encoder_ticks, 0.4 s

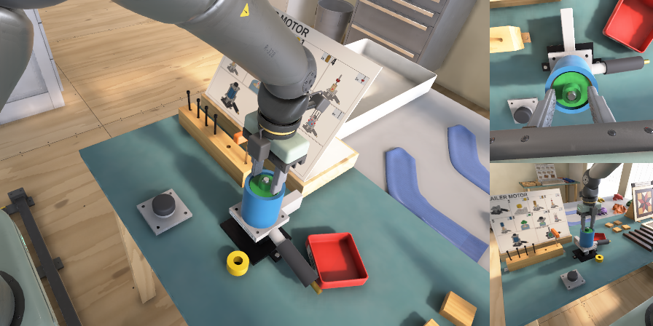R joints 32 31 33 105 -21 50 11, 535 -55 1003, 0 0 -100, 0 -100 0, 44. Torso joints 574. Camera 200 -342 1474, 49 51 -71, 78 -62 9
2409,2402,2420,3248,1804,2614,2178,44,574

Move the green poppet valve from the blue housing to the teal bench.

2406,2408,2416,3250,1801,2606,2181,44,574
